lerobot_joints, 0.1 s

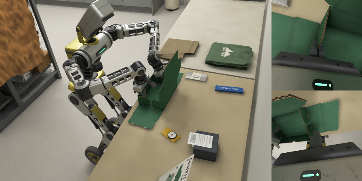R joints 100 41 -90 91 -77 90 -130, 481 -166 957, 0 14 -99, 0 -99 -14, 0. L joints 91 40 -106 109 -121 68 -99, 494 143 818, 44 0 -90, 3 -100 1, 2. Torso joints 331. Base. Camera 1006 -1095 1889, -41 65 -64, 89 45 -10
{"right_j1.pos": 100.2, "right_j2.pos": 41.0, "right_j3.pos": -89.9, "right_j4.pos": 90.8, "right_j5.pos": -76.9, "right_j6.pos": 90.4, "right_j7.pos": -129.5, "right_grip.pos": 0, "left_j1.pos": 90.8, "left_j2.pos": 39.5, "left_j3.pos": -106.4, "left_j4.pos": 109.3, "left_j5.pos": -121.2, "left_j6.pos": 68.0, "left_j7.pos": -99.5, "left_grip.pos": 2, "t1.pos": 331.2, "forward.pos": 0.0, "left.pos": 0.0, "turn_left.pos": 0.0}

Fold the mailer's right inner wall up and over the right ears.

{"right_j1.pos": 95.6, "right_j2.pos": 50.8, "right_j3.pos": -87.0, "right_j4.pos": 90.7, "right_j5.pos": -73.5, "right_j6.pos": 86.7, "right_j7.pos": -139.4, "right_grip.pos": 0, "left_j1.pos": 89.8, "left_j2.pos": 39.2, "left_j3.pos": -107.2, "left_j4.pos": 109.2, "left_j5.pos": -122.9, "left_j6.pos": 67.9, "left_j7.pos": -97.8, "left_grip.pos": 0, "t1.pos": 330.5, "forward.pos": 0.1, "left.pos": 0.2, "turn_left.pos": 0.0}
